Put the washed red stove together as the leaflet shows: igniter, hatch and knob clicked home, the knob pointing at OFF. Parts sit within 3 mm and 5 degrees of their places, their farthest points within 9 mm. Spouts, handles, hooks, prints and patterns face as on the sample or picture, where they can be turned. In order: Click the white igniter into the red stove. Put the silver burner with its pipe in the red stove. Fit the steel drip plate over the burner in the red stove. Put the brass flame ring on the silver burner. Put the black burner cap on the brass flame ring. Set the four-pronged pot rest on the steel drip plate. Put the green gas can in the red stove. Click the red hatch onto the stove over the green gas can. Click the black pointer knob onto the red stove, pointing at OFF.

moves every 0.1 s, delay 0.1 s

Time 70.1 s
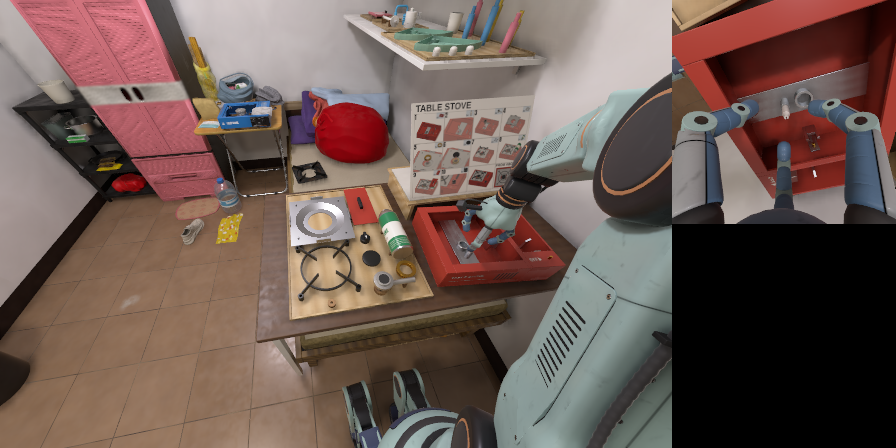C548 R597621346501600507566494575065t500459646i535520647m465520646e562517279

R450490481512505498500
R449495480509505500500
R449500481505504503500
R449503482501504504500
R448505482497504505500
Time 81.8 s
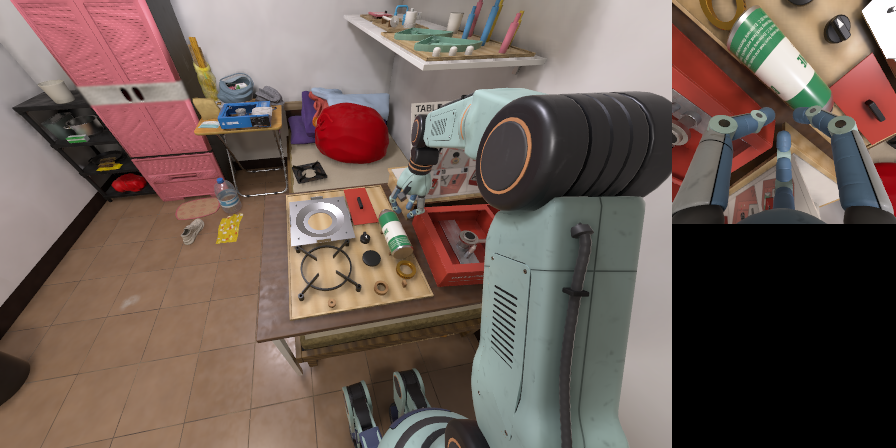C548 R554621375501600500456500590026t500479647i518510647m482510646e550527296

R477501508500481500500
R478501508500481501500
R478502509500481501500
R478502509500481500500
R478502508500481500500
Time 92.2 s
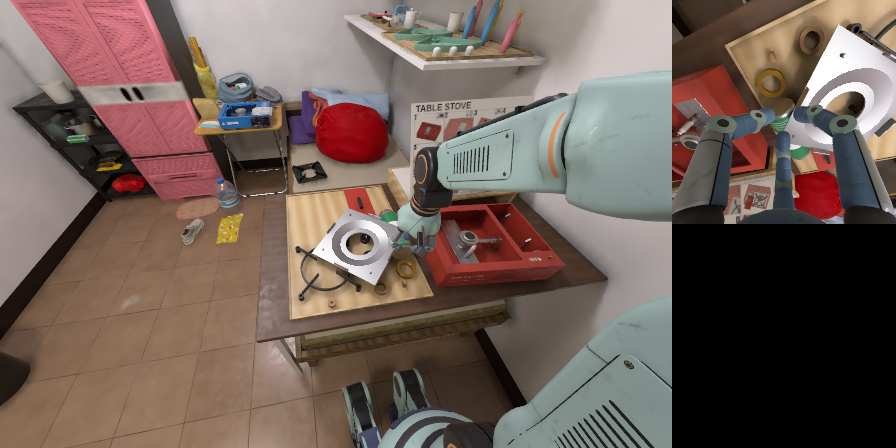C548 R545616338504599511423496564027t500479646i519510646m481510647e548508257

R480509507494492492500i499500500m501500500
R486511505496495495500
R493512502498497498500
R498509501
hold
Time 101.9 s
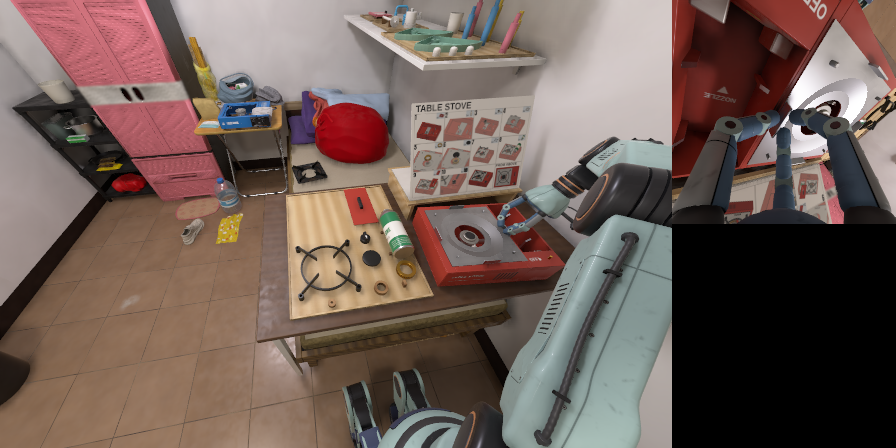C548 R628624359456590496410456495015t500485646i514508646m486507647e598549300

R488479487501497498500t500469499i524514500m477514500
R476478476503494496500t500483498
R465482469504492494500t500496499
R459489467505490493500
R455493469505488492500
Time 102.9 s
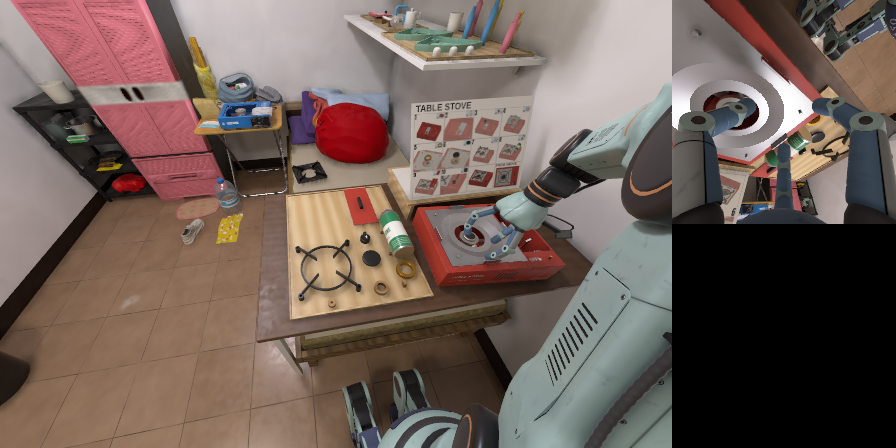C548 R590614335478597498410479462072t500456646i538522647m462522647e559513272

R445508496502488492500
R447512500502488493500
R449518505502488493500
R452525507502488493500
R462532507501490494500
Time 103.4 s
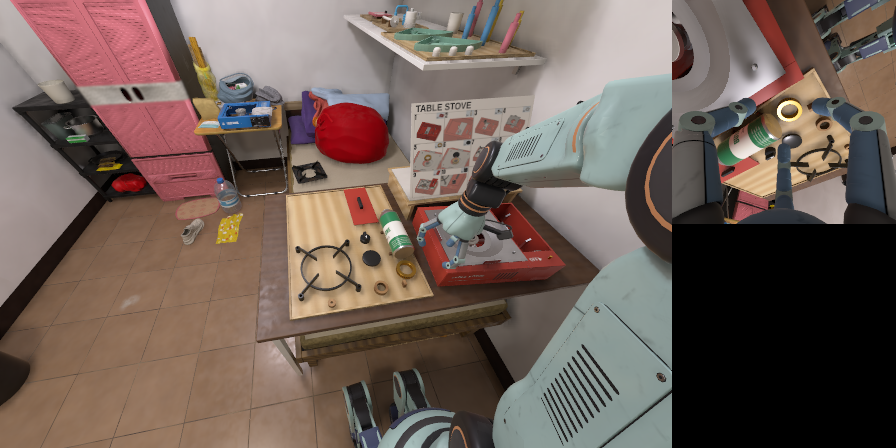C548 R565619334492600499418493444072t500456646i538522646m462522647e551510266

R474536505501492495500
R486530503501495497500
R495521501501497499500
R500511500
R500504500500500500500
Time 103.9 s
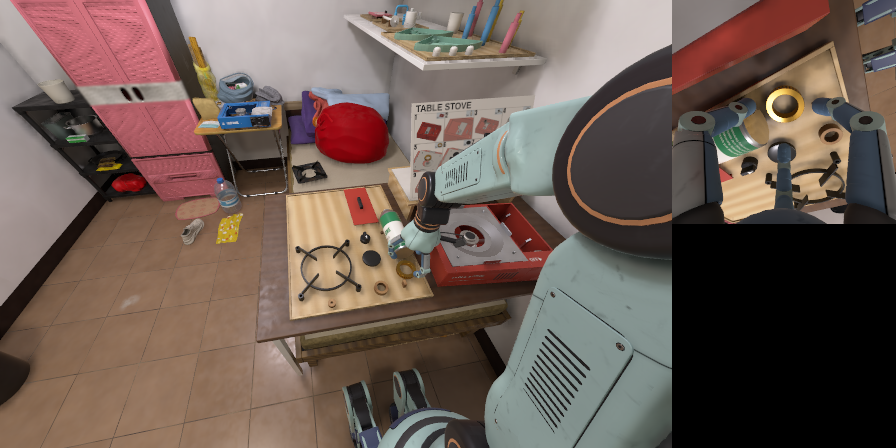C548 R553635337500600500426500433072t500456646i538522646m462522647e549514274

hold
hold
R500505499
R500512498t500504499i495497499m505497499
R499516498t500503500i497499500m502499500
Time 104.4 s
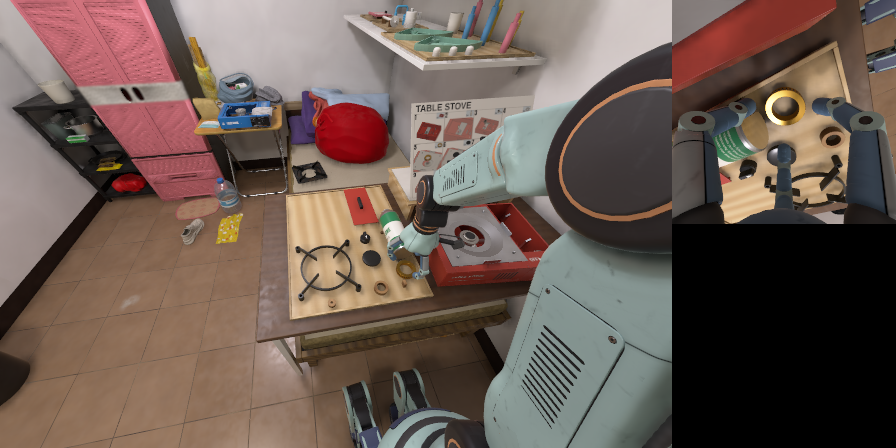C548 R553637337500600500426500433072t500456646i538522646m462522647e549514275

R499516499t500503500i496498500m504497500
R500514500t500499500i500500501m500500501
R500512500t500500501m499500500
R500507499
Rt500501500
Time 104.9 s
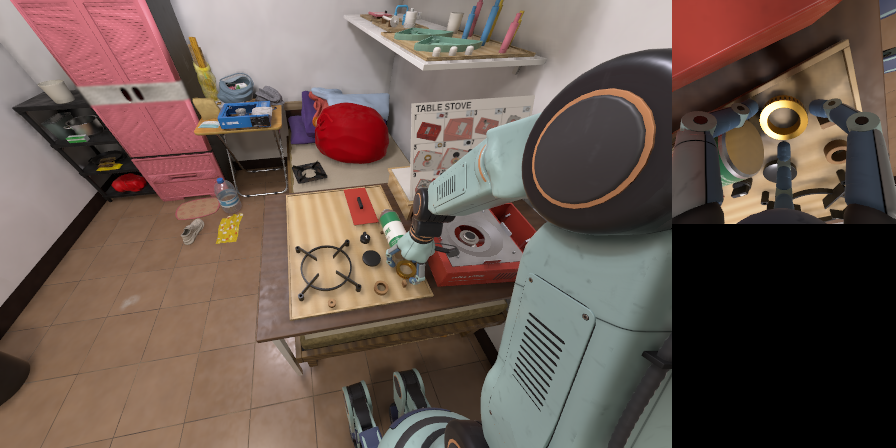C548 R552645336500600500426500433066t500459647i535521647m465520647e549517281

hold
hold
Rt500505500i495497500m504498500
hold
Rt500505500i495497500m504498500
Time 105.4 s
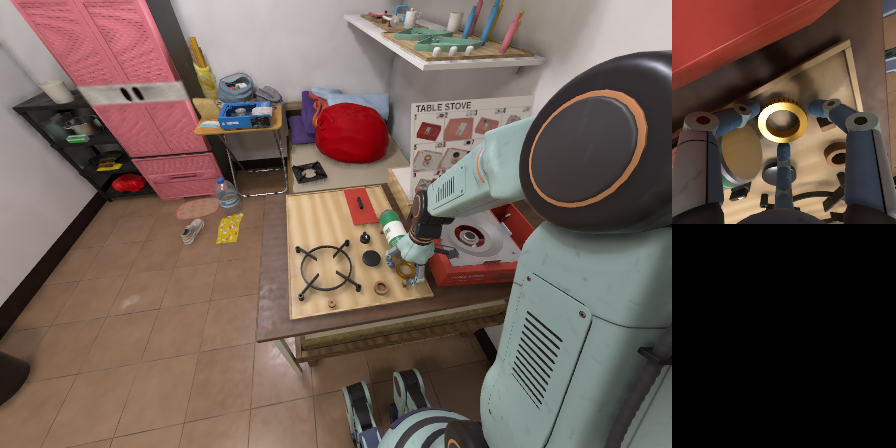C548 R552645336500600500426500433061t500462647i533519647m466519646e549517281

Rt500505500i495497500m504498500
Rt500505500i495497500m504498500
Rt500501500i497498499m502499500
Rt500504498i493496497m506497498
Rt500508497i489494496m510494497
Rt500510497i488493496m512493496
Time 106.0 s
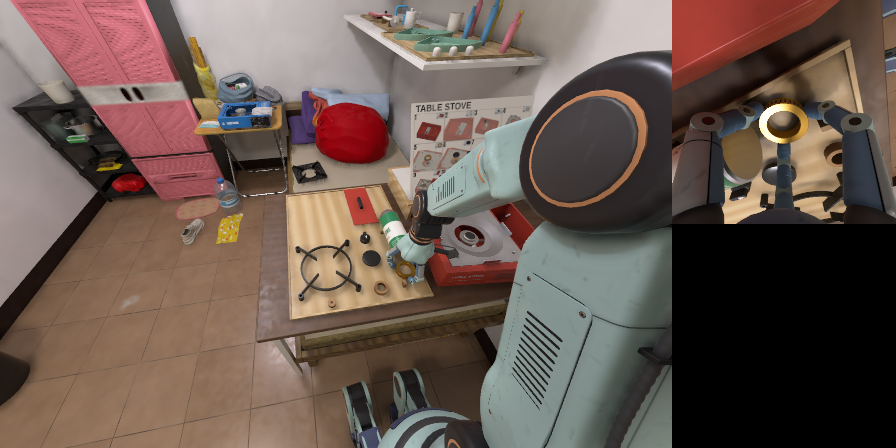C548 R552645336500600500426500433054t500465646i529517647m469518646e549517281

hold
hold
R500492500t500513496i484490494m516491494
R500482501500502500500t500515495i482488492m519489493
R502470501500506500500i481488492
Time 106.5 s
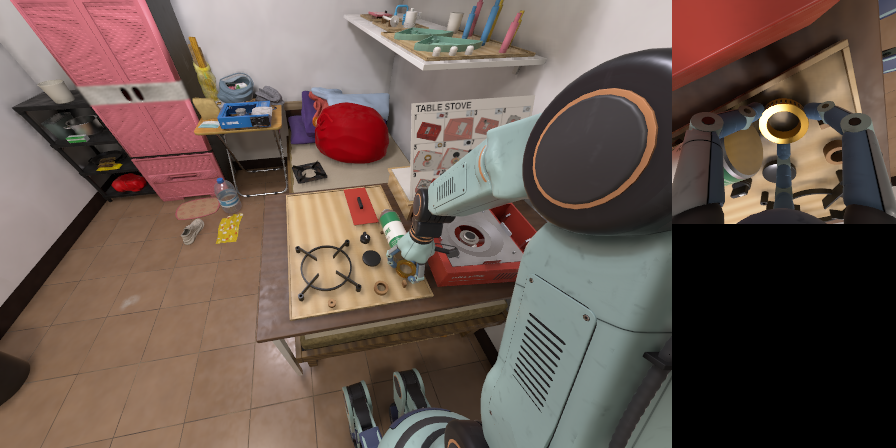C548 R552643336500600500425500433052t500466646i529517646m470517646e549516280

R504461502500511500500t500515495
R508455504500515500500
R512454505500517500500
R521457509499517500500
R530464513499517500500
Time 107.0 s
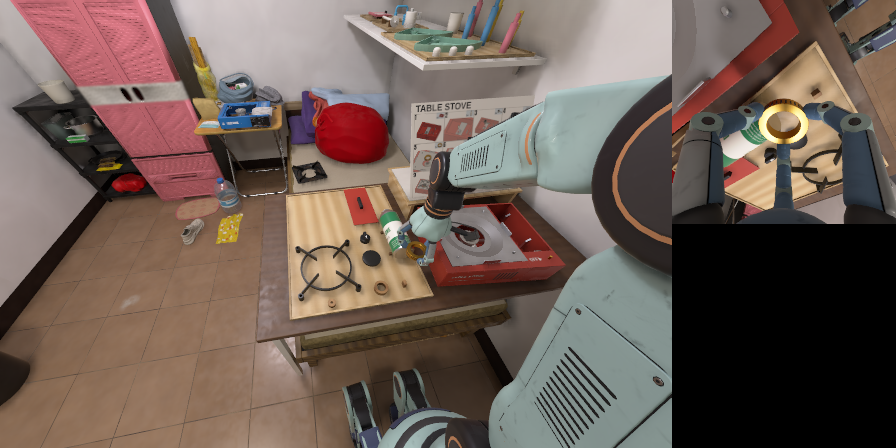C548 R557621338500600501412500453052t500466646i528517646m470517646e549511268

R538477517500517500500
R544489518500518499500
R546501519499518499500
R545508519500517499500
R545512519500517499500
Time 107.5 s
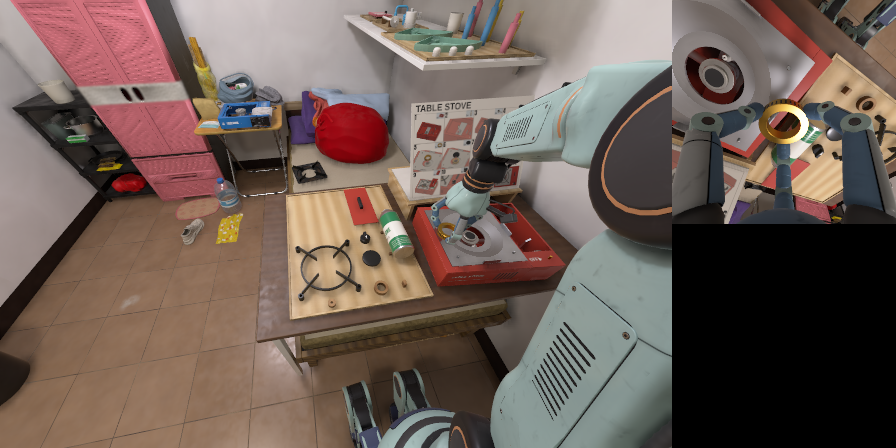C548 R581614348500600499401500488052t500466646i528517646m470517646e555514275

R544514518500517499500
R541515517500516499500i482488493m519490493
R535516514501513499500
R522515509501508499500
R512513505
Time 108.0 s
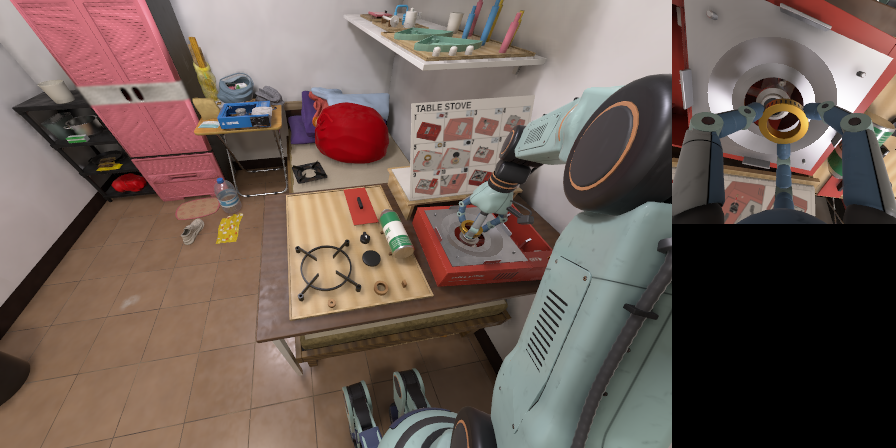C548 R600622356500600499401500513052t500466646i528517646m470517646e565522287

R504508502
R500502500500500500500
hold
R500500500
hold
R501504499501500500500
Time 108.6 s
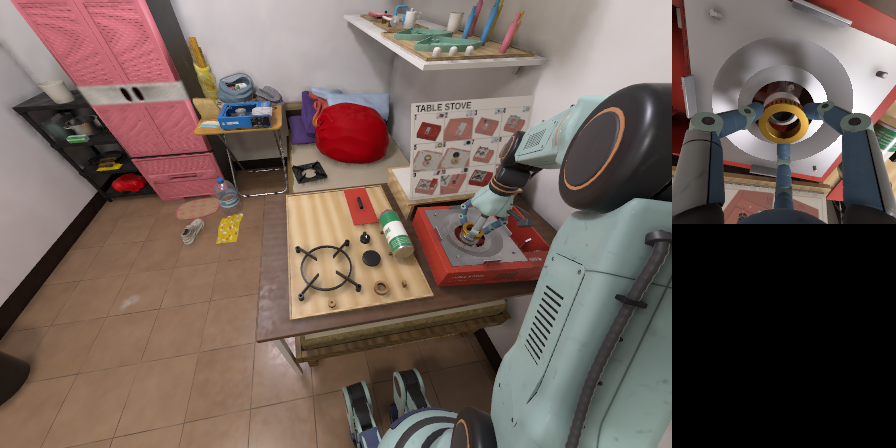C548 R602624357500600499401501514052t500466646i528517646m470517646e566523289

R501508498
R501509498
R500508500
R500507500
R500506500i483487493
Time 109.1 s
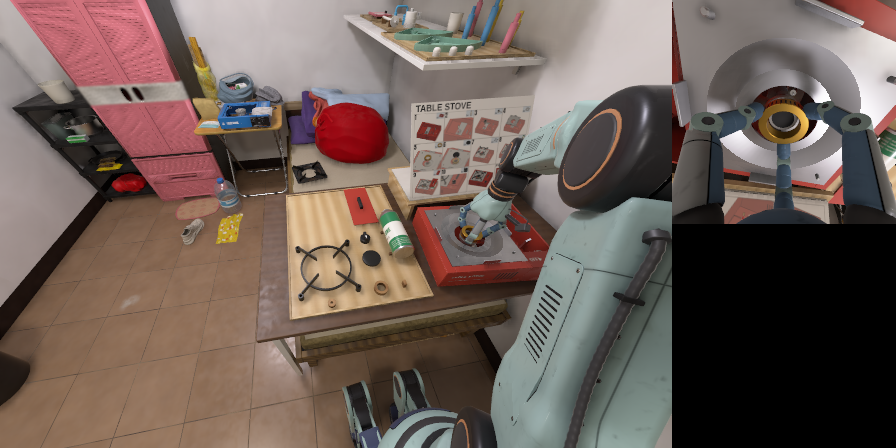C548 R602628356500600500401500514052t500466646i528517646m470517646e567524290

R500504500501500500500
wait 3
R500500500t500512496i486491495m514492495
R500499500t500504499i495497499m505497499
Rt500499500i501500500m499501500
Rt500497500i503501500m497502500
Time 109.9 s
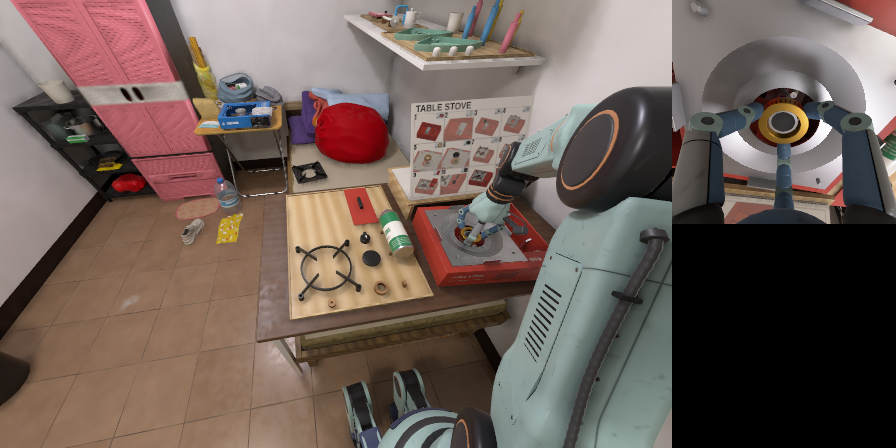C548 R602629356500600501401500514053t500465646i529517647m469517646e567524290

Rt500497500i503501500m497502500
Ri502501500
R500499500t500494500i505504500m496502500
R500492500t500492500i507505500m496502500
R498484499500501500500t500491500i508505500m496502500
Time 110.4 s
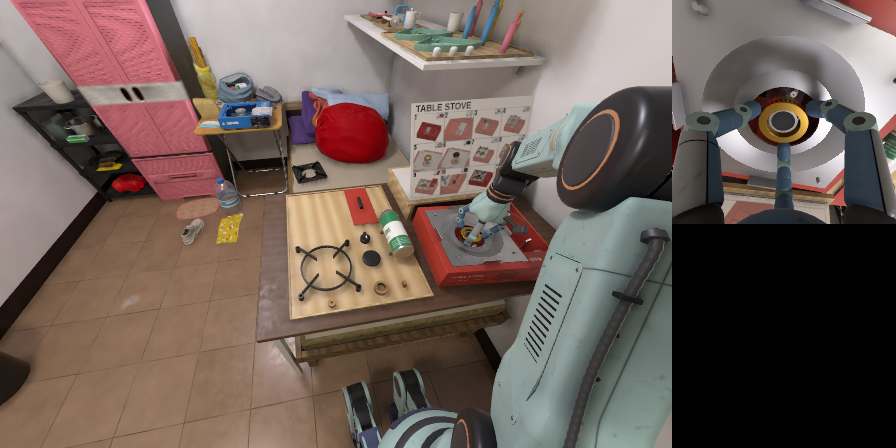C548 R602628356500600501401500514063t500461646i533519646m465520646e567524290

R490476498500504500500t500496500i504503500
R479471498499508500500t500500501i501501500
R466476496499512500500i499500500
R456485495500515500500t500501500
R451494494500517501500
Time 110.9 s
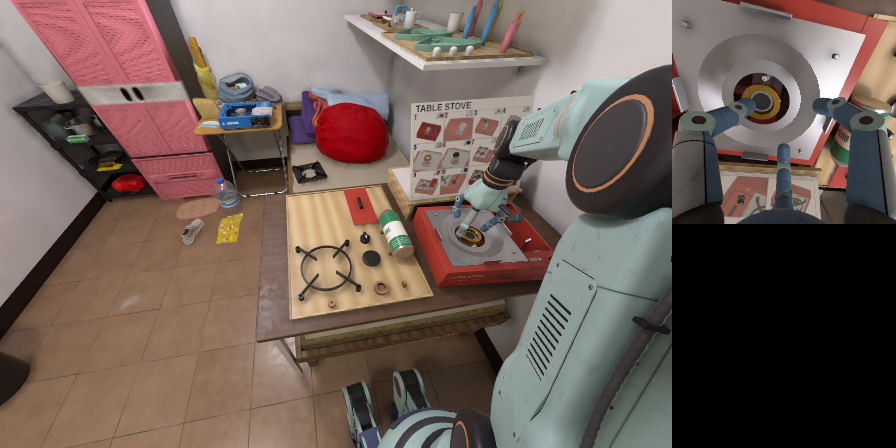C548 R588616354501600501405501531072t500456647i538522647m462521646e559518281

R449499494500518501500
R450502494499517500500
R449504494499517500500
R449506493500518501500
R450508493500518501500
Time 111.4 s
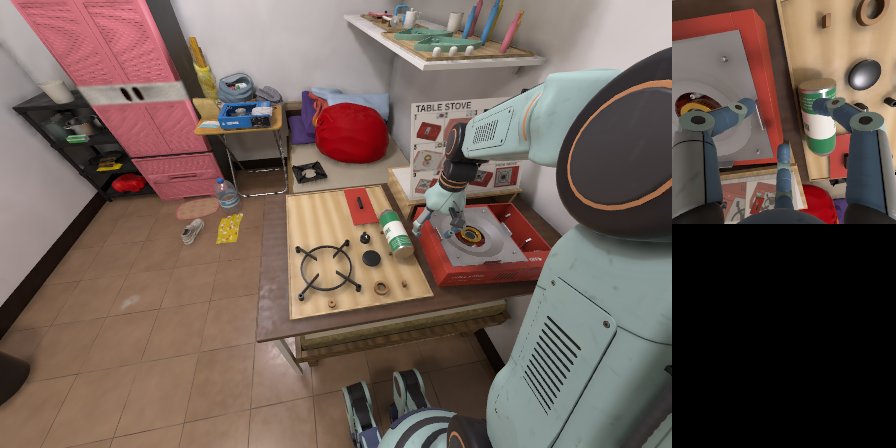C548 R561617351501600501420501560072t500456646i538522647m462521646e551514275

R451510494500517501500
R451513494499517501500
R453517494499518501500
R456521494500517501500
R463526495500515500500
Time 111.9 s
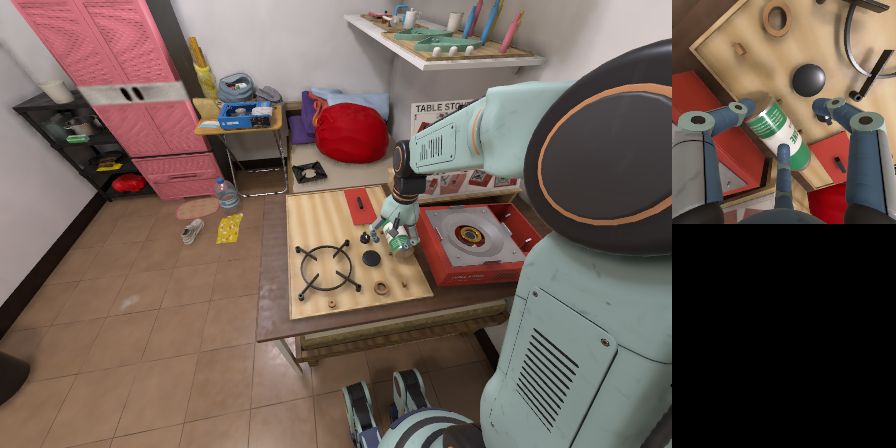C548 R535625348501600500443500582072t500456646i538522647m462521646e545515277

R473529497500513500500
R486525498500509501500
R495518499
R499509500
R500503500
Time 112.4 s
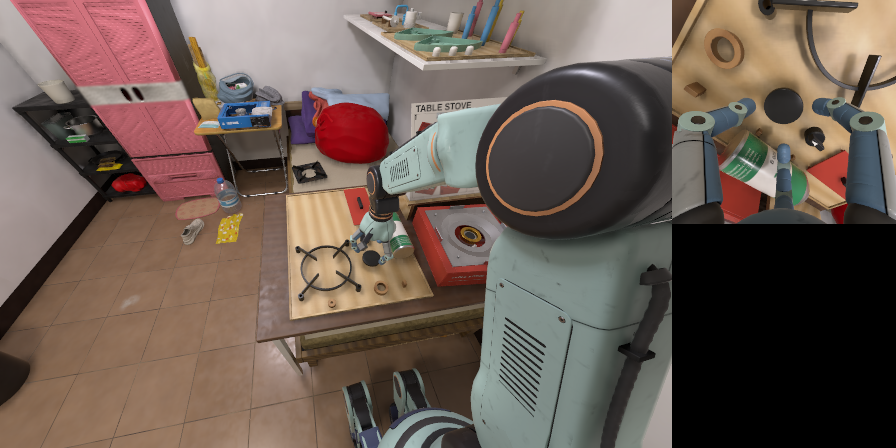C548 R528636347500600500455500589072t500456646i538522647m462521646e542518282

hold
hold
R500506500t500502500i497498500m502499500
R500512499t500506499i493495499m507496499
R500514499t500502500i498499500m502499500
R500515499t500505499i494497499m506497499
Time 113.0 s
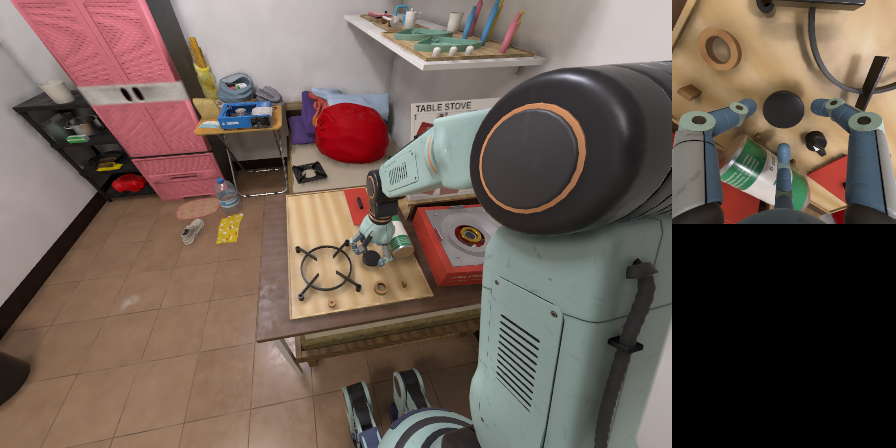C548 R528639347500600500454500589067t500458646i535521646m464520646e541519284

R500514500t500499501i502501501m498501501
R500511500t500499501
R500506500m497502501
hold
hold
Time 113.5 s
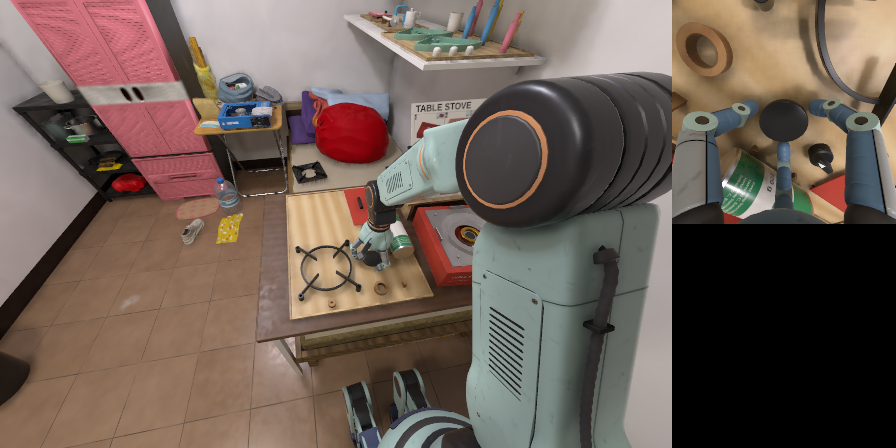C548 R528645346500600500454500589066t500459647i535520647m465520647e541522287

Rt500505500i495497500m504498500
hold
Rt500506500i495497500m504498500
Rt500506500i495497500m504497500
Rt500506500i495497500m504497500
Rt500502499i497498499m502499499
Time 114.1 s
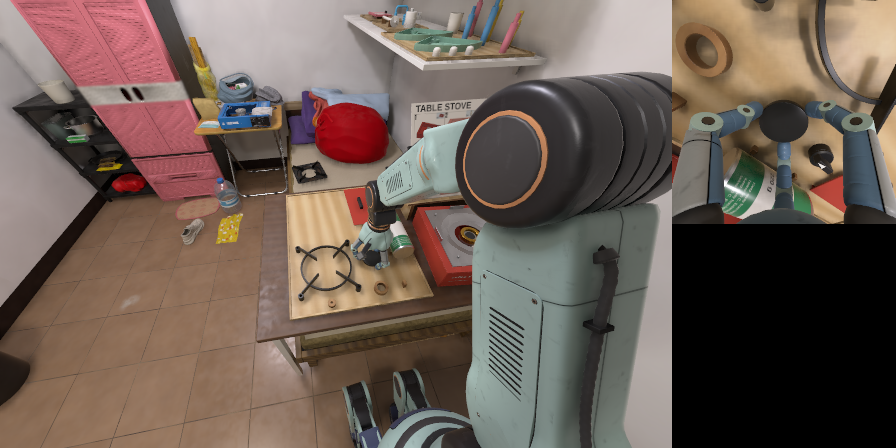C548 R528645346500600500454500589055t500465647i530518647m469518647e541522287

Rt500505498i493496497m506496498
R500501500t500509497i489493496m511494497
Rt500510497i488493496m512493496
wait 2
R500492500500501500500t500515495i482489493m517490494
R502482500501502500500t500520493i476485489m524486490
R507470501504506501500t500520493i475485489
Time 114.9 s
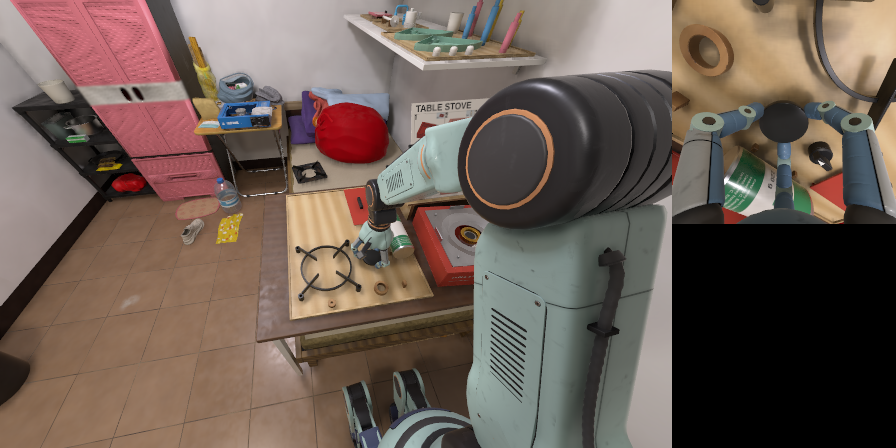C548 R528642346500600500456500590052t500466646i529517646m470517646e541520285

R515462502507510502500t500520493
R526461503509513502500
R536465503509515502500
R542471505508516501500
R546476506507516501500
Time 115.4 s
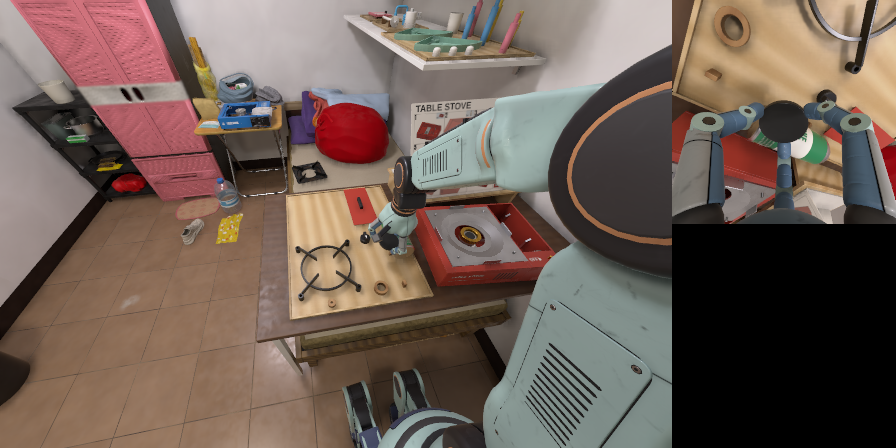C548 R541624348498599514476486596052t500466646i529517646m470517646e546513271

R548481507505516501500
R550484507504516500500
R550488507501516500500
R551490507498516500500
R551493507495516501500
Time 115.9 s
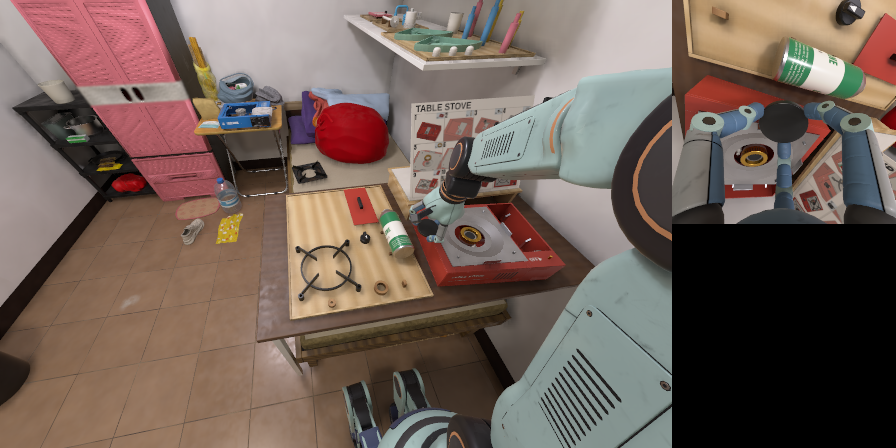C548 R567615352501598521506479598052t500466646i529517646m470517646e550510266

R552495508493516501500
R552499508492516502500
R551504508491516502500
R544513507491514502500
R535520505492512502500
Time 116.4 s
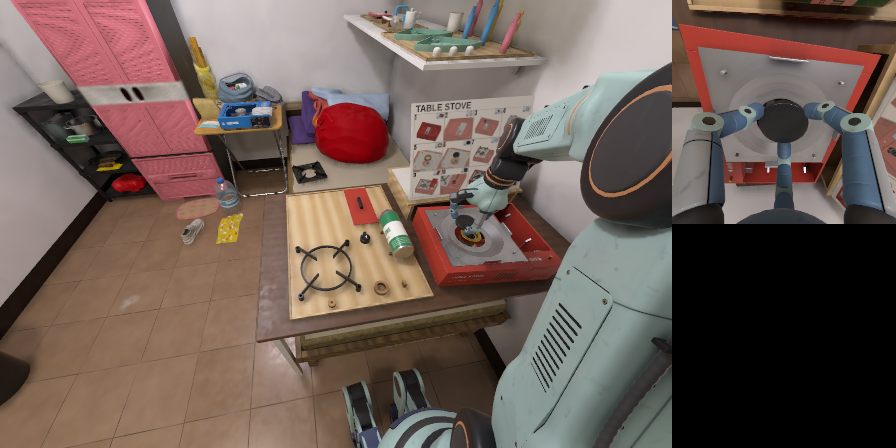C548 R594615355502600506535494594052t500466646i528517646m470517646e559516279

R520521503495508501500i476484489m524486489
R508518501
R501510500
hold
hold
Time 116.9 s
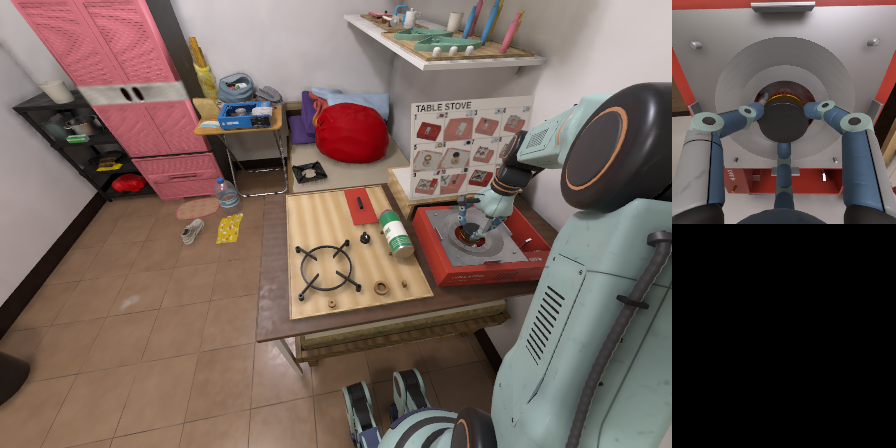C548 R602623356500600500544500590051t500466646i529516646m471517646e566523288

hold
R500501500501500500500
R500503500
R501505500501500500500
R501506500
R500506500
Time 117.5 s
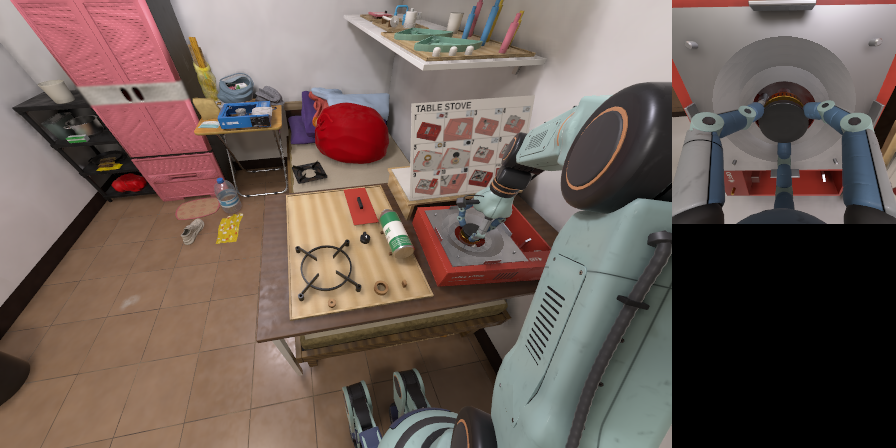C548 R602625356500600501543499590051t500466646i529516646m471517646e566523289

R500505500
R500505500
Rm523485490
hold
hold
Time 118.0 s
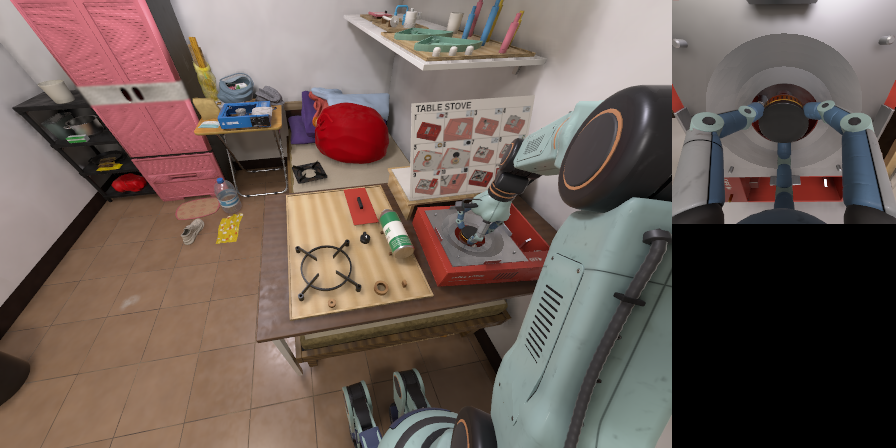C548 R602627356500600501543499590051t500466646i529516646m471517646e566524289

Rt500517495i480488492m519488493
Rt500506498i492495498m507495498
Rt500499500i501500500m499500500
Rt500497500i503501500m498501500
Rt500496500i504502500m496502500
Rt500494500i506503500m495503500
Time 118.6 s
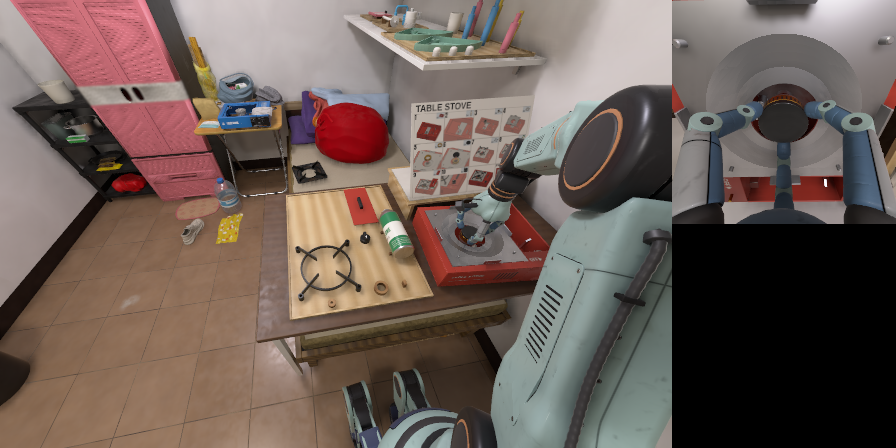C548 R602627356500600501543499590056t500464647i531518647m469518646e566524289

Rt500496500i504503500m497502500
R500498500t500495500i505503500m496503500
R500491500t500485500i514508500m487508500
R497482500501501500500t500474500i523513500m477513500
R486475498504504499500t500466500i530517500m470517500
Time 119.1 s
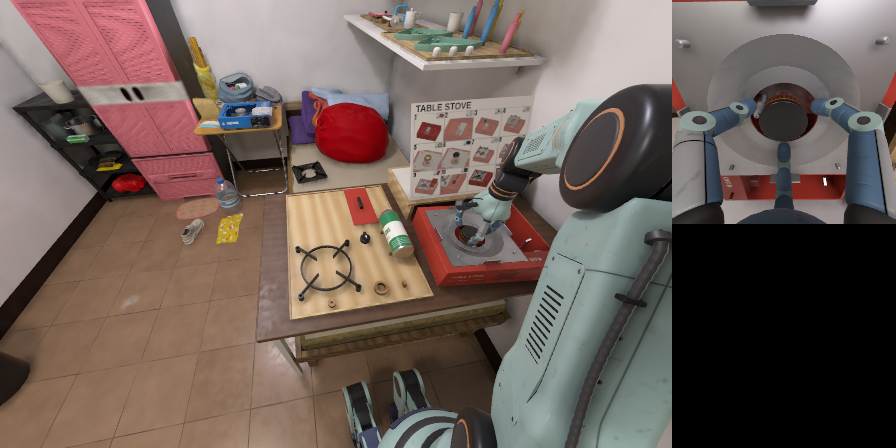C548 R602626356500600501543499590075t500454647i539523647m461523647e566523289

R473472495507507498500t500474499i524514499m476514499
R459479492510510498500t500486499m486508499
R451489490512512499500i504503499
R447497490512513501500
R446501490512513503500
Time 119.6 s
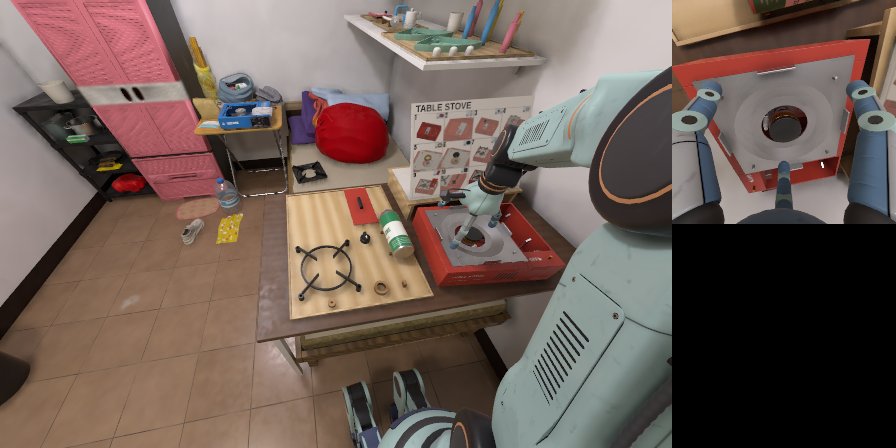C548 R586615354504599516556485582142t500418646i571541646m429541646e555513273

R447504490511513505500
R448506490509512506500
R448508490506512508500
R447509491504512509500
R447509491500512509500
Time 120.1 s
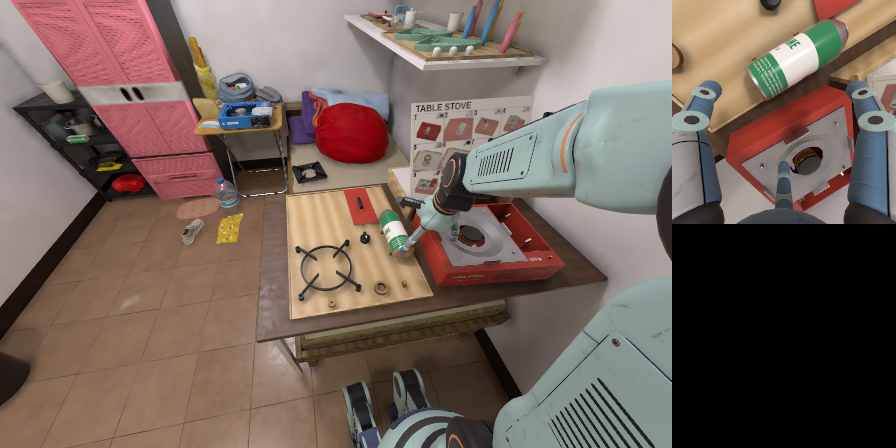C548 R557617349502594533575477562142t500418646i571541647m429541647e548508259

R447509491496512509500
R447509492493512508500
R446509492491512507500
R447509492488512505500
R447510493487513503500
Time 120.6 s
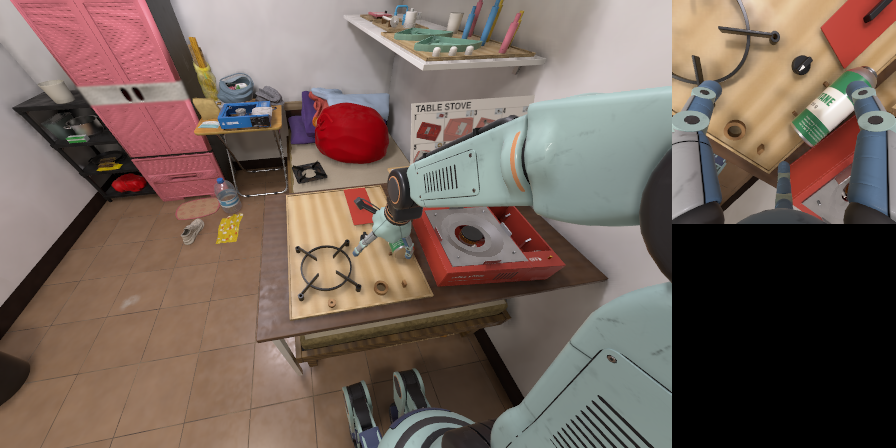C548 R529622344496596527589492544142t500418646i571541647m429541647e546509261

R447511493486513501500
R447512493487513500500
R451513493489512499500
R457514493491510498500
R472514495494506499500
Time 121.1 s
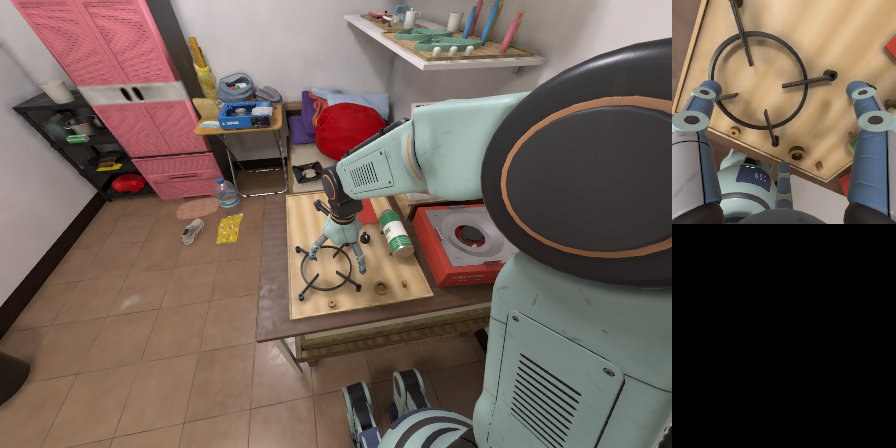C548 R501628339499600505598500522142t500418646i571541647m429541647e536516275

R486513498
R495508499
R499502500500500500500
R500500500
hold
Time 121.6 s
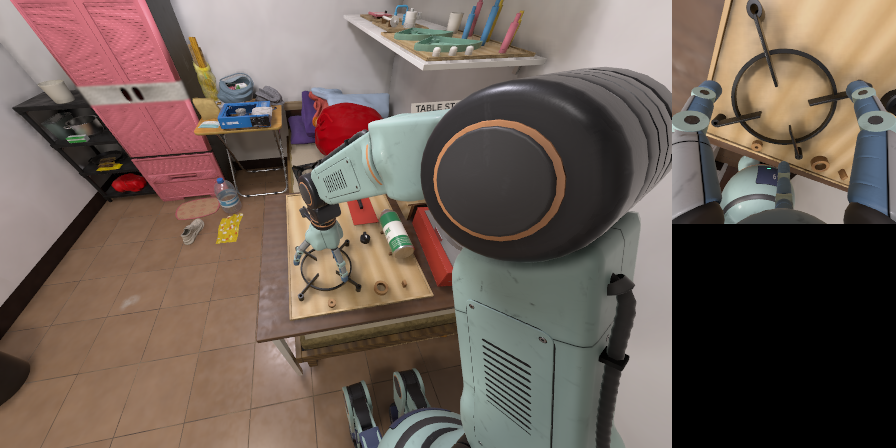C548 R493633338500600500599500516142t500418646i571541647m429541647e531520281

hold
Rt500495498i504502498m496502498
Rt500486492i513507493m488507493
Rt500478485i520511486m480511486
Rt500479484i520511485m480512485
Rt500487488i513508488m486508488
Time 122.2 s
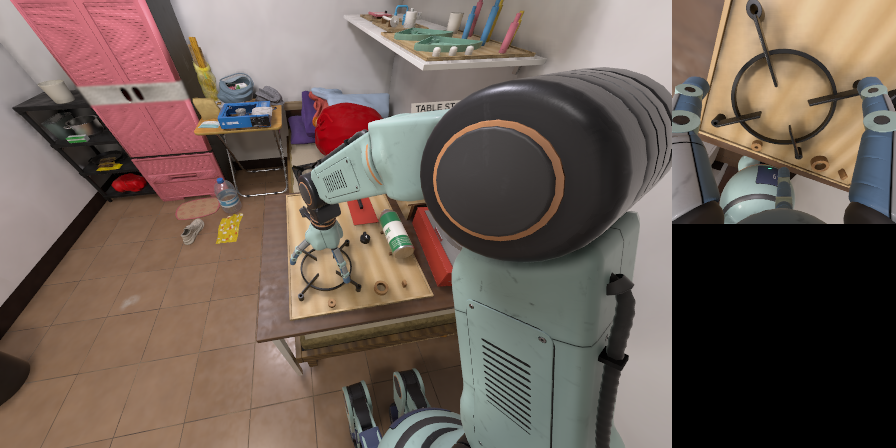C548 R493633338500600500599500517142t500404639i582547640m418547640e531519281

hold
Rt500498498m498501497
hold
R500501500t500507506i494496504m506497504
R500507500t500512510i489493508m512493508
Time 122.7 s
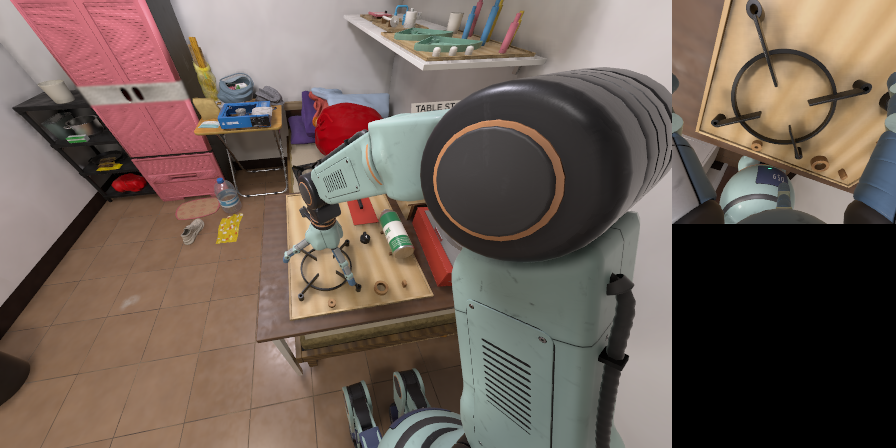C548 R493633338500600500599500517142t500391627i594554630m406554630e531520281

R501514500t500512509i489493508m511494508
R501519500t500511508i490494507m510494508
R500519500t500503502i497498502m503498502
R500518500t500501501i498499502m503498502
R500514500t500498499i501501500
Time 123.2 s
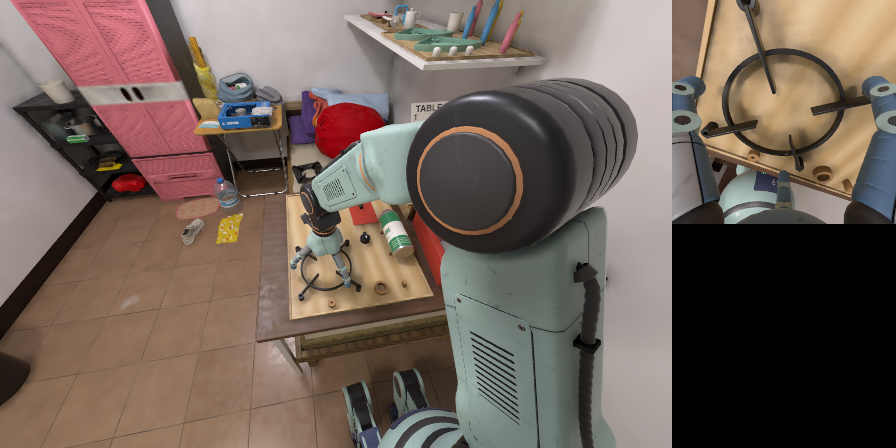C548 R493640338500600499599500517142t500407639i581546639m419547639e529522284

R500508500t500504502i494497503m507496504
Rt500503503i498499502m502499502
Rt500503502i495497503m503498502
Ri501500500m498501500
Rt500504501i496497502m504498502
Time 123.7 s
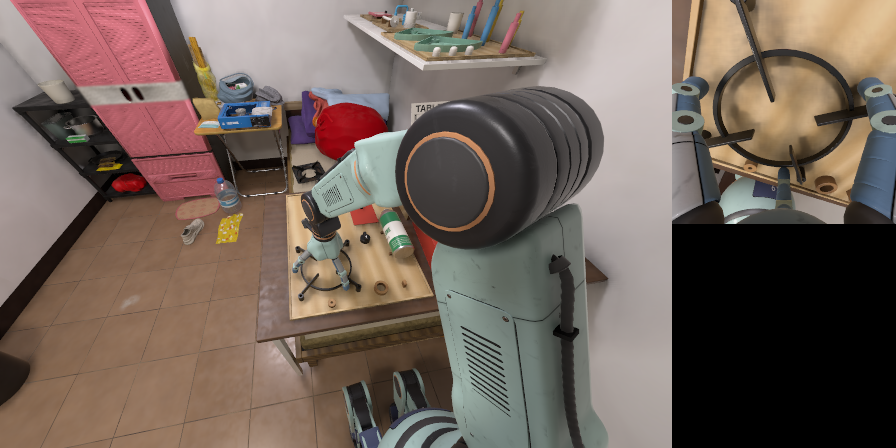C548 R493644338500600500599500517142t500409641i577545642m423544642e528523286

Rt500504503i498499502m503499502
Rm504498503
Rt500503502i498499502
Rt500504502i496498502m503498502
Rt500504502i496498503m504497502
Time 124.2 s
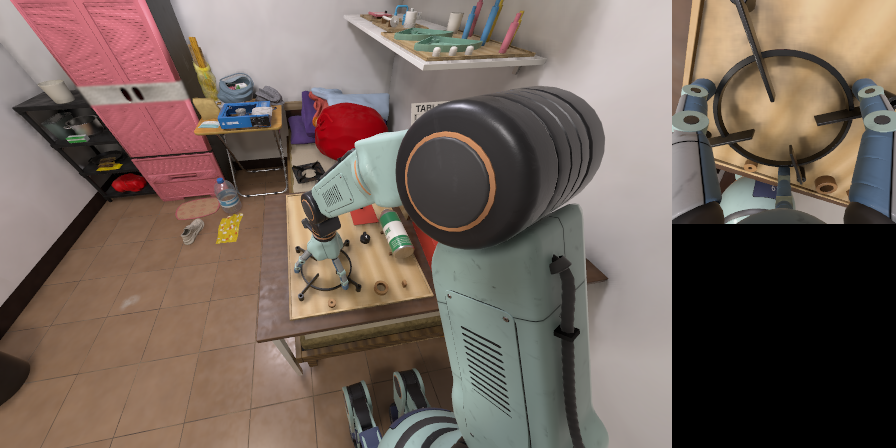C548 R493644338500600500599500517142t500414644i575543644m426543645e528523286

Rt500501501i496498502m504497502
Rt500498499i496498501m499500500
Rt500501500i498499501m501500500
Rt500508503i492495504m508496504
Rt500513505i484491506m516491506
Rt500515505i479488506m519489506
hold
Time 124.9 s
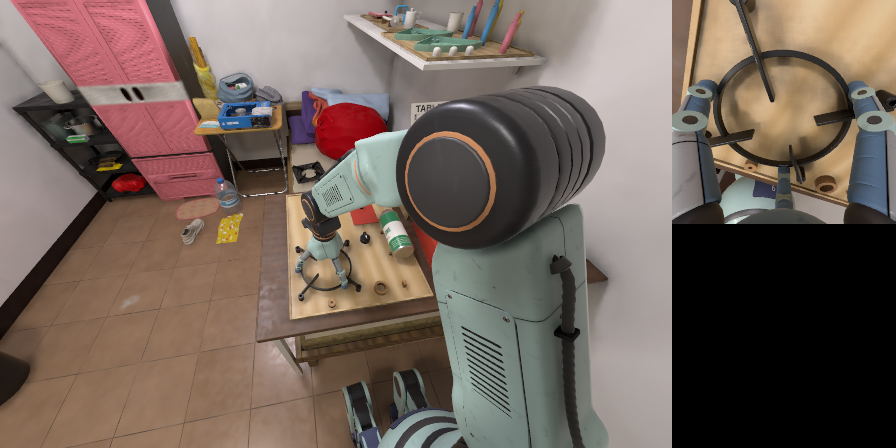C548 R493644338500600500599500517142t500416646i570541647m429541646e528523286

hold
R501492500t500517505i477487506m523487506
R504482500t500524506i469482506m531482507
R514472503t500525505i467481505m532481506
R526467505500501500500
R538468507m533481506
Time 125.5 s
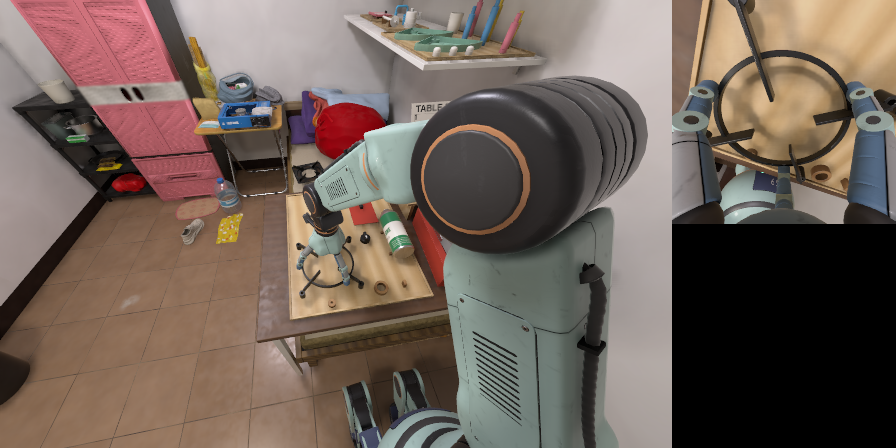C548 R495637339500600500599500517142t500417646i569540647m429541646e531520282

R545475508500501500500t500525506
R550480509
R551483509500501499500
R553486509500501499500
R553488509500501499500
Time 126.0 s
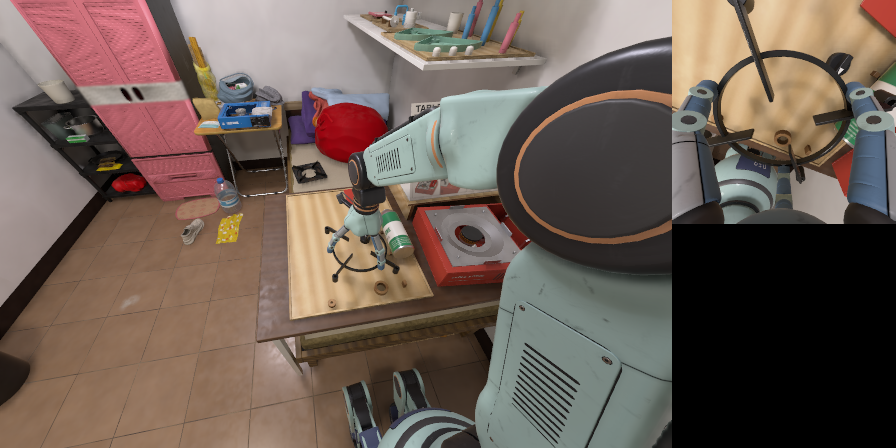C548 R519624343500600500599500515142t500417645i568539647m429541646e541514274

R553490509500501499500
R553490509501501499500
R553490510501502499500
R553490510
R553491509500501499500
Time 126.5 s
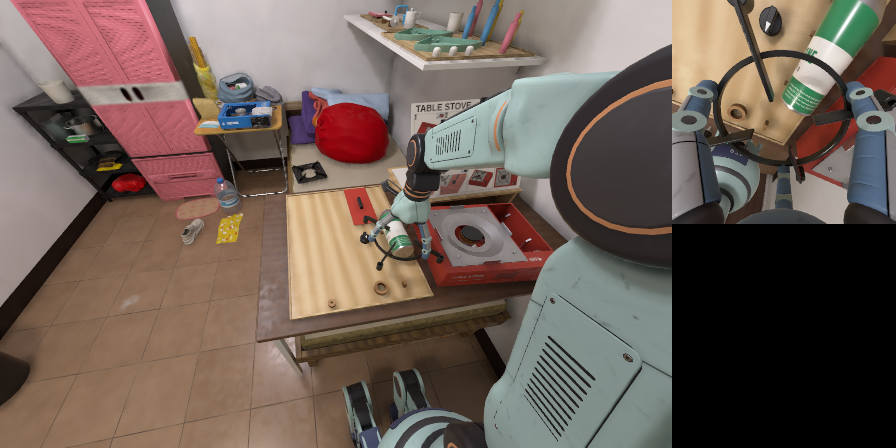C548 R551618348500600501599500512142t500417645i568539647m429540646e549513273

R553492509
R554492509500501499500
R554493510
R554494510500501499500
R553497509500501499500
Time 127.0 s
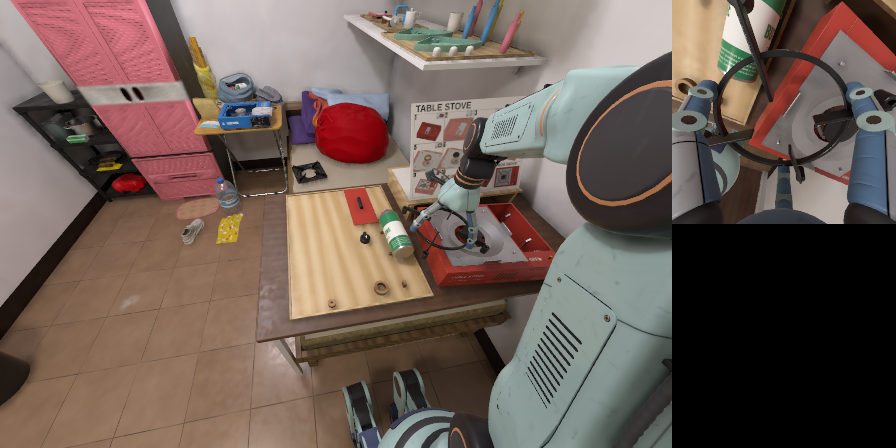C548 R577614352500600500599500511142t500417645i568539647m429540646e555515277

R549503508501502499500
R544508507
R529512505i468483505m532481506
R513514502
R503510500
